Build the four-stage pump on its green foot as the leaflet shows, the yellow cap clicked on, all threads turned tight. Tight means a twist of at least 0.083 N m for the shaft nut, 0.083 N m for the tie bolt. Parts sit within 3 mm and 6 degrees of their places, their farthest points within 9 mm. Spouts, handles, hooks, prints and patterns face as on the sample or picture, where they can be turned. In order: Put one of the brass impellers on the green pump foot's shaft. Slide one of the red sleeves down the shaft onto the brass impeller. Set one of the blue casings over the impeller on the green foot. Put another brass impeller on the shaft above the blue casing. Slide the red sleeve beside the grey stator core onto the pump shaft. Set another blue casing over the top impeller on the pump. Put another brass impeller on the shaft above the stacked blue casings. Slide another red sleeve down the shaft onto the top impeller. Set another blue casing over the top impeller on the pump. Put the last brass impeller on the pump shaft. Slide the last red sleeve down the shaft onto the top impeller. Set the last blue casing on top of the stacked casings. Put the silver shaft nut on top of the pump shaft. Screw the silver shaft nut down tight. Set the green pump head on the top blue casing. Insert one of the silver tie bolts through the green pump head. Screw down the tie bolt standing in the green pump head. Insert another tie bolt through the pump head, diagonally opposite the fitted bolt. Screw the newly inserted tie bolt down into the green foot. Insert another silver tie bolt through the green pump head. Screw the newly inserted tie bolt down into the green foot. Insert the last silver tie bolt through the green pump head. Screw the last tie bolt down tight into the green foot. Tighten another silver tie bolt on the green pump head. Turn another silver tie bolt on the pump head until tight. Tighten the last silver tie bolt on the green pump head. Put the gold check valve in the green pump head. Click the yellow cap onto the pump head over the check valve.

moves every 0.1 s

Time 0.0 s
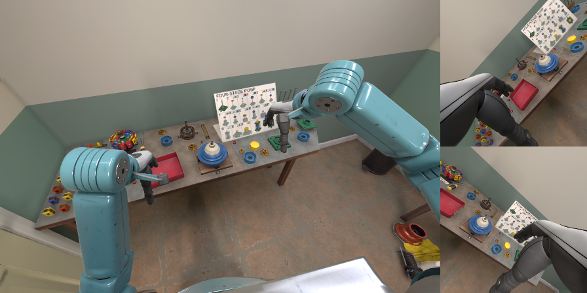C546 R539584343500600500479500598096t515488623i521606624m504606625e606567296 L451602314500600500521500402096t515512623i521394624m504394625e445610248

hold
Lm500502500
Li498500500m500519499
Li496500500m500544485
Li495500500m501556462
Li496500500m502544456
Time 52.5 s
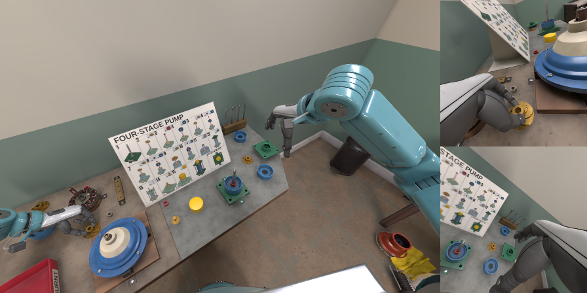C546 R540584339500600500479500598096t515488623i521606624m504606625e605573293 L379661301530594484454500411008t516470624i515437625m506456570e378578237

L500499500
L501491500t501494499m500500497e493491496
L502480501
L507470506m500500497
L514465511500499500500i501507498
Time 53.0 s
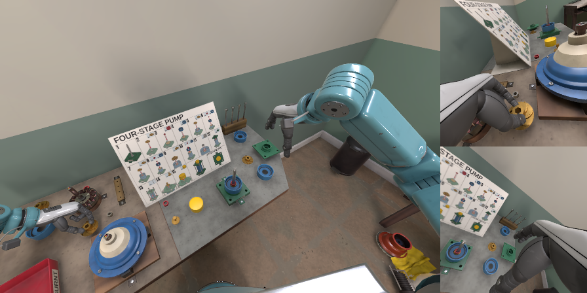C546 R540583339500600500479500598096t515488623i521606624m504606625e605573293 L381654302530594484454500411009t516471624i515438625m507456566e374572234

L522462517500497500500t501492498i502509498m500499498
L527460521500497500500t501490497i502510497m500499498
L529460522500497499500t501488497i502512497
L530460522500497499500t501487496i501513496
L533462522500496500500t502486496i502514495e497484508
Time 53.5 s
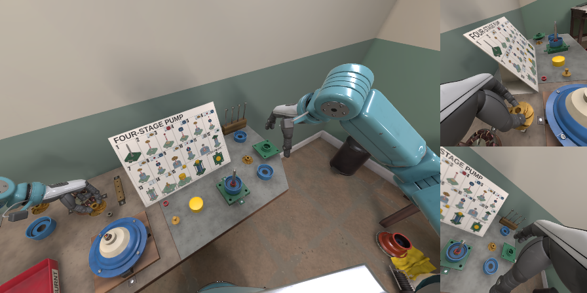C546 R540583339500600500479500598096t515488623i521606624m504606625e605573293 L394634312531594485458500409008t515470624i516438625m507455563e370563232

L535464522500496500500
L538468521500496499500t502484496i503516495
L542473519500497499500i502515495
L546478517500497499500
L549482516500496500500
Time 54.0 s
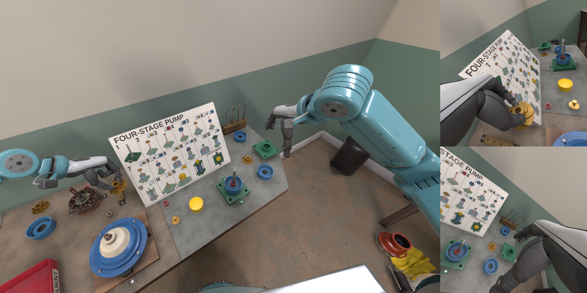C546 R540584339500600500479500598096t515488623i521606624m504606625e605573293 L415618323532594487464500407008t516470624i515438625m507455563e371559240

L551487515500496500500e508498524
L552491514500496499500
L553495512500496499500
L553497510500497500500
L553499509500497500500
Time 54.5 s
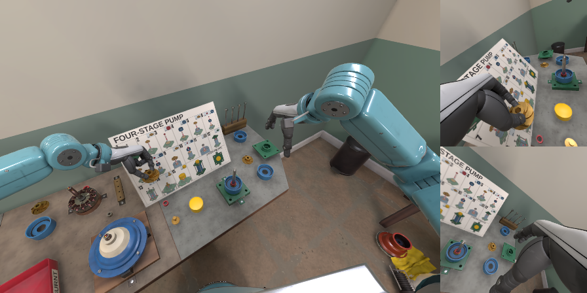C546 R540583339500600500479500598096t515488623i521606624m504606625e604573293 L442614330532594489470500405008t516470624i515438625m507455563e377560254

L553500509500496500500
L554500510500496499500
L554500510500497499500e530508530
L553500510500497500500
L553499510501496500500
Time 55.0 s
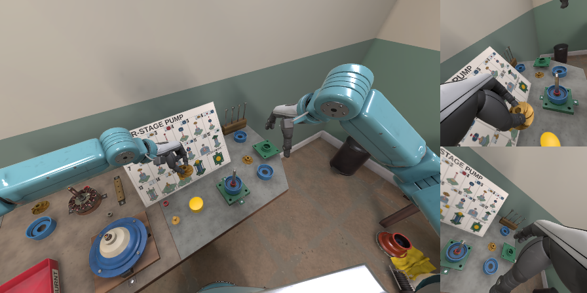C546 R540584339500600500479500598096t515488623i521606624m504606625e605573293 L470614336533594491476499403008t516470624i515438625m507455563e392565270

L553500509501496500500
L553500509500497500500
L551499509500497500500e542504523
L547499509500497500500e541501519
L542500508501497500500e538501515
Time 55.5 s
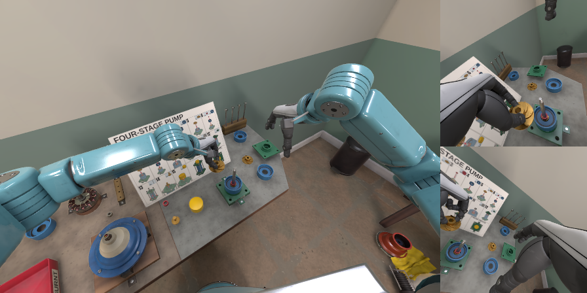C546 R540584339500600500479500598096t515488623i521606624m504606625e604573293 L497614341534594493482499402008t516470624i515438625m507455563e414568282

L537501506
L529505505500498500500
L522508504
L512511502
L504511501
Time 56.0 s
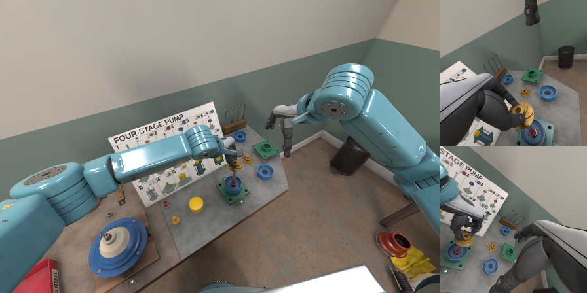C546 R540583339500600500479500598096t515488623i521606624m504606625e604573293 L511617344534594494484499401008t516470624i515438625m507455563e427570286

L500507500
hold
hold
hold
L500501500500498500500
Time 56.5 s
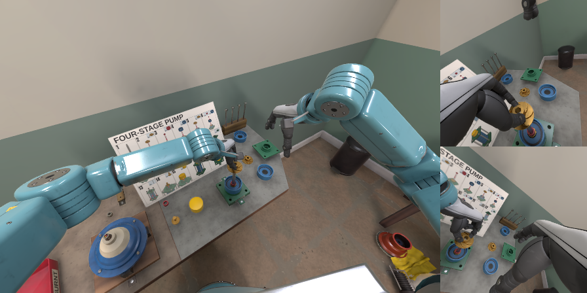C546 R540583339500600500479500598096t515488623i521606624m504606625e604573293 L512619344534594494485499401008t516470624i515438625m507455563e428571285

L500502501500496500500
L501502500500496500500
L501502500500497500500
L500504500
L500507500
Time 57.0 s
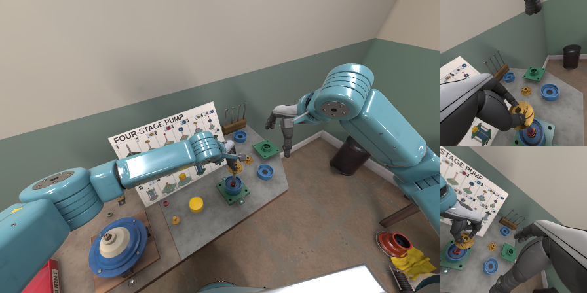C546 R540583339500600500479500598096t515488623i521606624m504606625e604573293 L512621344534594496490499401008t516470624i515438625m507455563e429573285

L500510500
L500514500
L500517500
L500520500
L500522500
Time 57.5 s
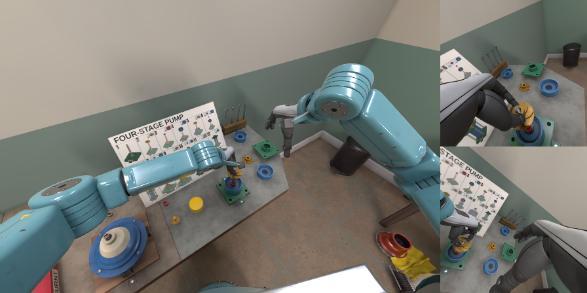C546 R540583339500600500479500598096t515488623i521606624m504606625e605573293 L512629344534594496490499401008t516470624i515438625m507455563e430576283

L500523500e504507496
L500521500
L500520500
L500518500
L500516500
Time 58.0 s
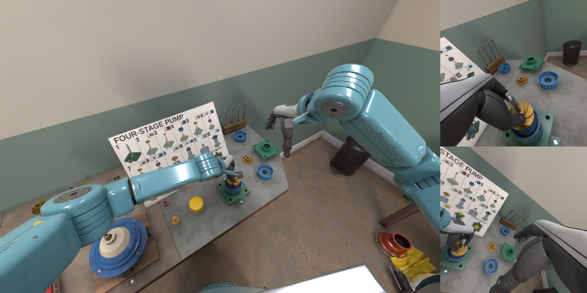C546 R540584339500600500479500598096t515488623i521606624m504606625e605573293 L512640344534594496490499401008t516470624i515438625m507455563e433581281

L499513500
L500512500
L500510500
L500508500
hold
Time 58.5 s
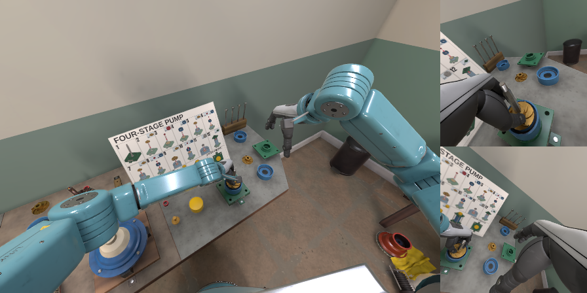C546 R540584339500600500479500598096t515488623i521606624m504606625e605573293 L512646344534594496490499401008t516470624i515438625m507455563e435583280

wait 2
L500501500t501492498i501508498
Lt499500500i500501500
Lt500501500i500499500
Lt500502500i500498500
Lt500502500i500498500
Lt500503500i500497500
Lt500508500i500491500m500502503
Lt500509500i500490500m500503505
Lt499509500i499490500m500501509
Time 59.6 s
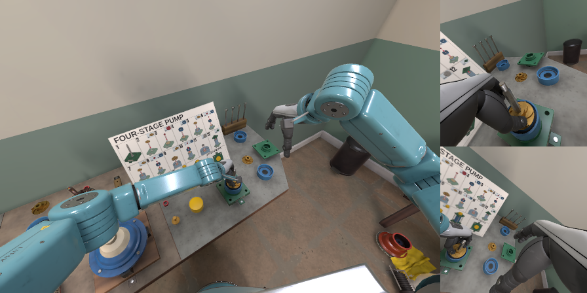C546 R540584339500600500479500598096t515488623i521606624m504606625e605573293 L512646344534594496490499401018t516477625i515430625m507457565e435583280

Li500493499m500500506
Lt499502500m500499506
Lt500498500i500500499
R502496500500500501500 L498495500t500497500i500503501
R506489499499500504500 L494486501t500497500i500504501
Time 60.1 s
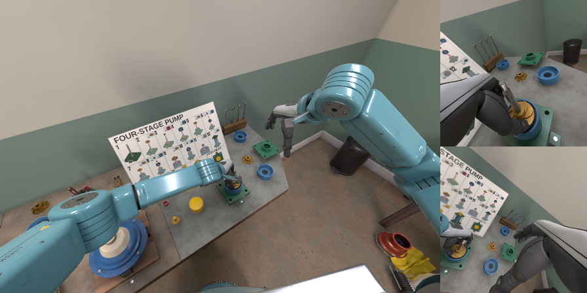C546 R541583339499600500479500598096t515488623i521606624m504606625e605573293 L511645344534594496490499401024t515480625i515425625m507457574e435583280

R510481499498500507500 L486478502
R514475499498500510500 L477472502e471485505
R517470499498500511500 L468472498500501500500t500499500i500501500e462484502
R518467499498500512500 L459475493500502500500t500494499i500505499m500500499e454485495
R517468499498500512500 L453478489t500498500i500502500m500500501e450487489
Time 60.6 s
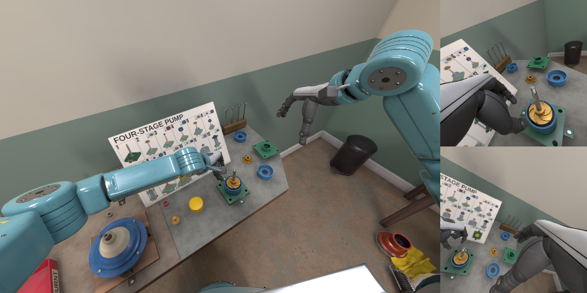C546 R547569338482598496479500598096t515488623i521606624m504606625e612568289 L498632343534594496489500401020t515478624i515429625m507457574e418577280

R515471499498500511500 L450479487500502500500t500495499i500505499m499500500e450485485
R514475499498500509500 L450481486499503500500t500501500i500499500e452484482
R512479500498500507500 L451481486499503500500e455482479
R508486500498500505500 L451481486500503500500e457481477
R504493500 L450480486500503500500m500500501e460479475
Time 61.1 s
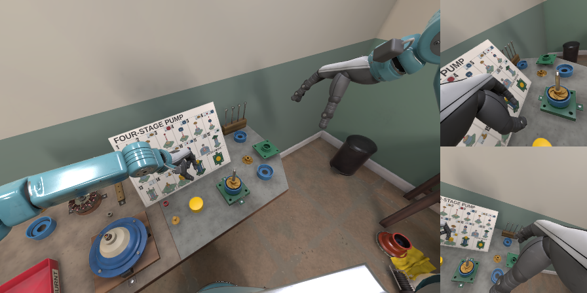C546 R553557338467594493479500598096t515488623i521606624m504606625e615564287 L472622336534594495484500401017t515476624i516430625m506457574e394568270

L450481486e463478473
L451481487499502500500
L451481487499503500500
L451480487500503500500
L452481487500502500500
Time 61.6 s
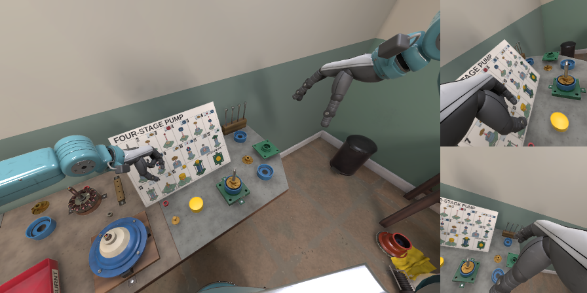C546 R554557338467594493479500598096t515488623i521606624m504606625e615564287 L446611328534594493480500402018t515476624i515430625m506457575e376557253

L454482487500502500500
L458484488499502500500
L463486490499502500500
L469488492500502500500
L474490493
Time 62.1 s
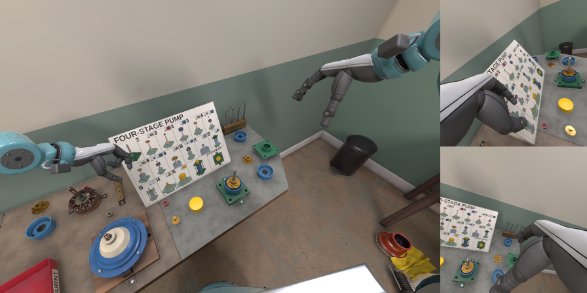C546 R554557338467594493479500598096t515488623i521606624m504606625e615564287 L425603322534594492477500403018t515476624i515430625m506457575e369551238

L482493495
L492497498
hold
hold
B499500501
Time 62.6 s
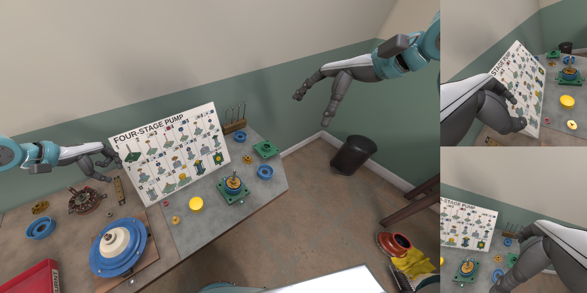C546 R554557338467594493479500598096t515488623i521606624m504606625e615564287 L420601320534594492477500403018t515476624i515430625m506457575e368550235

B496502509
B492505524
B487507541
B482509554
L499500499500501500500 B478510562
